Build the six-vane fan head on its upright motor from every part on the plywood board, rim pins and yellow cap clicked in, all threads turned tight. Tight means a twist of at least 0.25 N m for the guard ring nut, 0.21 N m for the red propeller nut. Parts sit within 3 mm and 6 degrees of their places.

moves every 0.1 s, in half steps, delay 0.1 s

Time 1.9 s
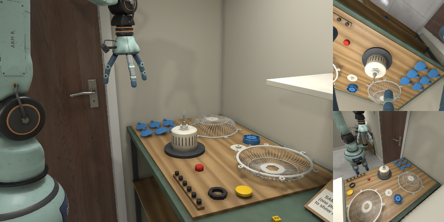C515 R463530490500600501466499594142t500418647i571541647m429541647e406447428

hold
R500492500
R502476500e500480500
R502460502e500460500
R504454502500500498500e498448502
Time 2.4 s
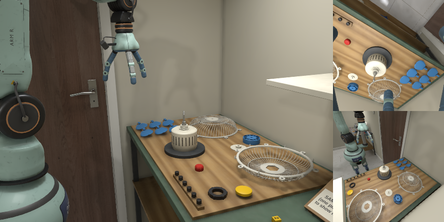C515 R462524490501600501466499594142t500418647i571541647m429541647e406443428

R504460502500500500500e498450502
R498470500e500454504
R496490498e502474504
hold
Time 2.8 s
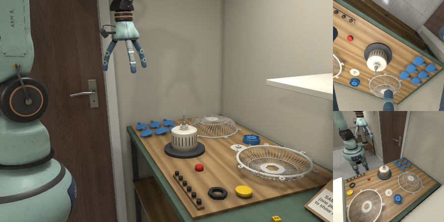C515 R463518491501600501466499594142t500418647i571541647m429541647e406434428

hold
R494496498500500500500
hold
hold
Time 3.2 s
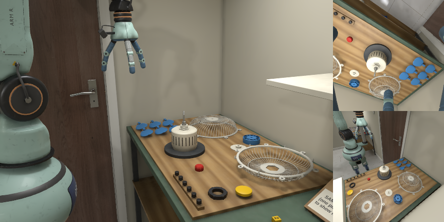C515 R462518490500600501466500594142t500418647i571541647m429541647e406434429

B502503500
B504507499
R500500502 B507513499
B511519498
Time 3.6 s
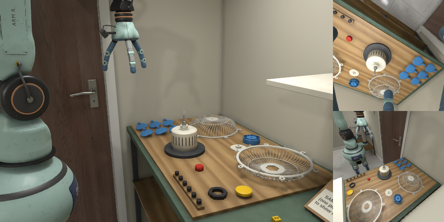C515 R463518493500600501466499594142t500418647i571541647m429541647e406434432

B514524498
B516527497
B518530497
B520534497
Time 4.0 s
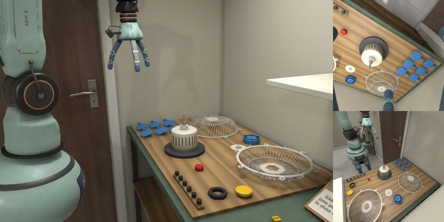C515 R466518506500600501466499594142t500418647i571541647m429541647e409434445

B521536497
B521536496
B520536496
B520534497
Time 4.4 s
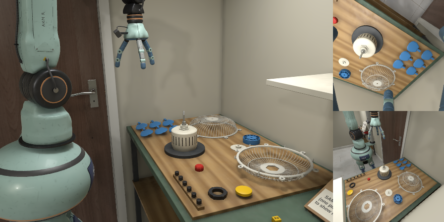C515 R470518523500600501467500595142t500418647i571541647m429541647e412434463

B519532497
B517530497
B515527498
B512521498
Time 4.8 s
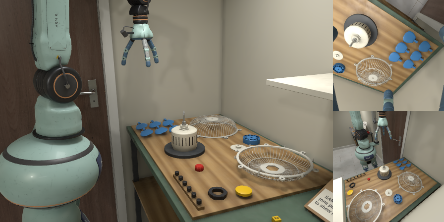C515 R473519538500600500468500595142t500418647i571541647m429541647e415434478

B510517498
B507511499
B503505500
hold
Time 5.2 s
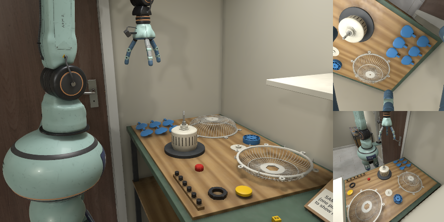C515 R475519544500600500469500595142t500418647i571541647m429541647e416434484

hold
hold
hold
R504504500t500501500i499500500m501500500
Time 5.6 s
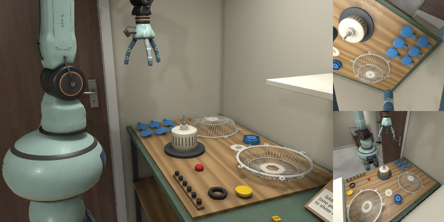C515 R475518543500600501469500595142t500418647i571541647m429541647e416434483

R522516493498500498500t500512500i490494500m510494500
R543530485494500498500
R569548480490500497500t500510499i491495499m509495499
R587560475488500495500t500507499i491495499m509495499
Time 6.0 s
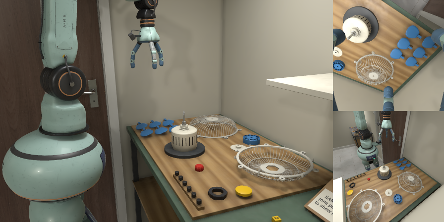C515 R484525540502600497468504595124t500430647i560535647m440535647e422435488

R596568470486498495500t500506500i490494500m510495500
R600570470486498495500t500505500i490494500m510494500
R600570470486500493500t500506500i489494500m511494500
R600570468486500493500t500507500i490494500m510494500
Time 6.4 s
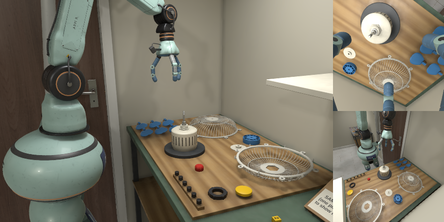C515 R505539534505599486468515594101t500438646i549528647m451528647e438440499

R600572468486498493500t500508500i490494500m510494500
R600572470486498493500t500509500i490494500m510494500
R602572470486500493500t500509500i490494500m510494500
R602572470486500493500t500509500i490494500m510494500
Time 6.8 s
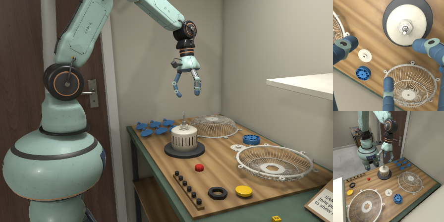C515 R527554527508597476468526591075t500448646i537521647m463521647e457450506

R602572470486498493500t500511500i490494500m510494500
R602572470486498493500t500512500i490495500m510494500
R602572470486498493500t500512500i495498500m504497500
R600570470486498493500t500512500i496498500m504498500
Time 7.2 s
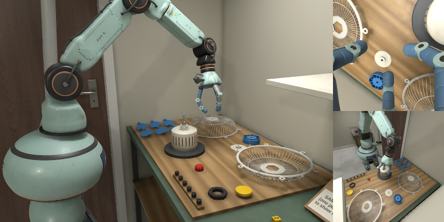C515 R549570520511593466468536588049t500462647i526515647m474515647e475467511

R600572470486500493500t500503499i495497498m506497498
R598572470486500493500t500514495i479488491m521488491
R590574472488498493500t500504499i495497498m505497498
R577574477490498493500t500517495i484490492m516491492
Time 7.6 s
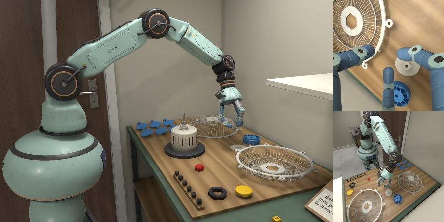C515 R570585513515589456469546583021t500475644i513508642m487508642e490490513

R547566485492498495500t500498503i511506505m489506505
R522556495t500496503
R506532500
hold
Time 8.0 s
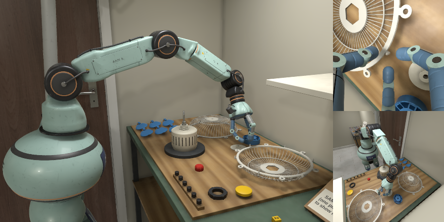C515 R577597511516587453470550581036t500473647i522513646m478512646e495503513

hold
Rm499501500
R502502500
R508512498
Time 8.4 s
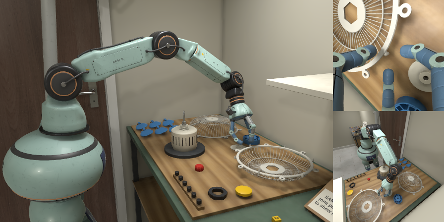C515 R577597511517587453470550581039t500472647i524514647m476514647e495503513

R514522493
R511528487
R507530484
R505528484
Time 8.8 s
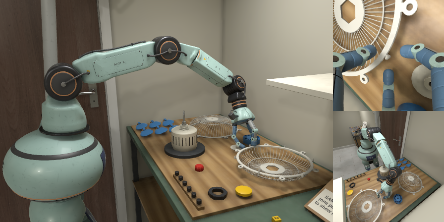C515 R579602509517587453470550581039t500472647i524514647m476514647e497508512

R505526486
R504516494
hold
hold
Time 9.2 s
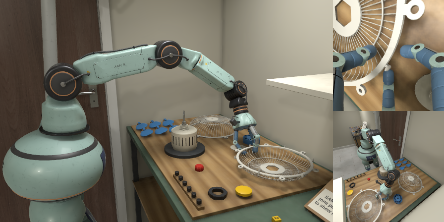C515 R580606507517587453470550581039t500472647i524514647m476514647e497511511

R500498500
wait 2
Rt500506500i495497500m505497500
R500498500
Rt500506500i495497500
